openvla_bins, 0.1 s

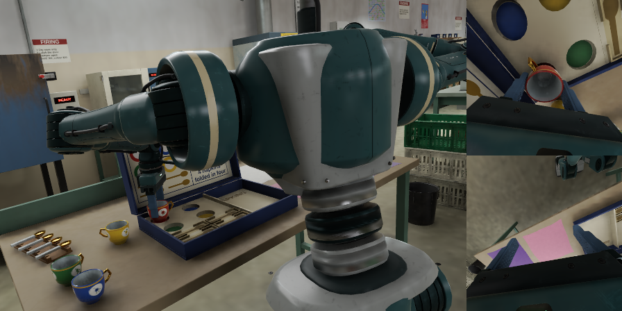R 359 -138 1003, 10 97 24, -90 19 -40, 110. L -229 162 1032, 9 97 24, -6 25 -97, 63. Base. Camera 449, -10 -97 -24

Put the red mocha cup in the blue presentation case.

128 128 128 128 128 128 255 128 130 129 128 128 128 128 128 128 128
